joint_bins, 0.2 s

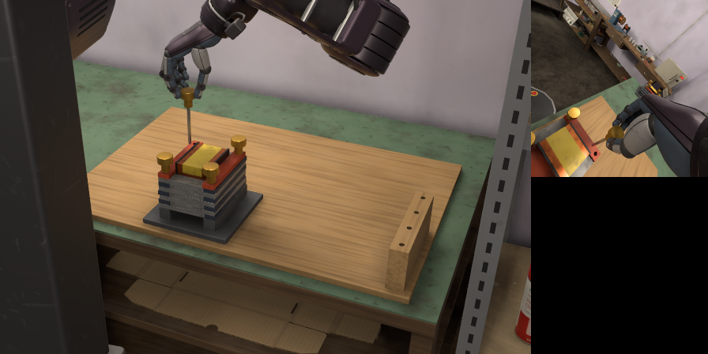R joints 45 38 -61 99 83 -67 -49, 422 -46 212, 0 0 -100, -10 99 0, 18, tips 13 23 104, 17 53 106, 3 54 105, -10 48 102, -23 49 92. Torso joints 854. Base. Camera -607 -414 700, 84 19 -51, 23 -97 1

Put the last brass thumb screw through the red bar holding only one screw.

128 128 128 126 129 128 126 11 128 128 128 128 128 128 128 128 128 128 128 128 128 128 128 128 128 128 128
